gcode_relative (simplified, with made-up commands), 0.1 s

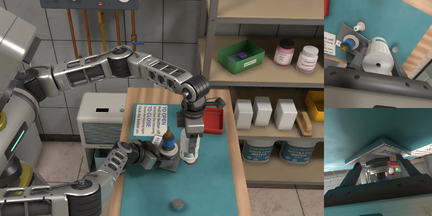R 455 247 38, 51 60 -62, -76 65 0, 88. L 558 171 209, 0 0 -100, 25 -97 0, 57. Base. Camera 584 -580 1018, -11 73 -67, 99 16 1

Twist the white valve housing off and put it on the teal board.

T2 G91 G1 X7.6 Y-9.5 Z-20.2 A0.0 B0.0 C0.0 S47.2
